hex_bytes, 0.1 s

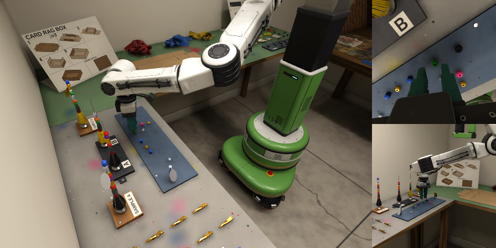R -208 570 658, 0 100 0, -17 0 99, 25. Base. Camera 1447, 0 65 76, 100 0 0

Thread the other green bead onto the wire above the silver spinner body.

802800818800800800BD1800800800
